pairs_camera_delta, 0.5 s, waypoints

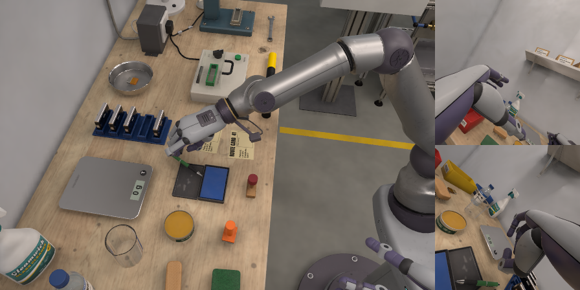R -96 20 882, -50 53 69, -75 13 -65, 8, tips 17 30 113, 25 72 114, 5 36 98, -11 31 88. L 218 183 524, -77 -37 52, 62 -30 72, 106, tips 17 12 136, 28 -115 137, 5 -116 138, -18 -116 134. Camera 847, 0 -59 -80

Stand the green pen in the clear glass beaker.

R: position x=+25 y=+38 z=+84 rotation rx=+16.5 ry=+6.2 rz=-17.9 grip=+1 thumb thumb_x=-1 thumb_y=+0 thumb_z=+0 index index_x=-1 index_y=+0 index_z=+0 middle middle_x=+0 middle_y=+0 middle_z=+0 ring ring_x=+0 ring_y=+0 ring_z=+0 | L: position x=+0 y=+0 z=+0 middle middle_x=+0 middle_y=+0 middle_z=+0
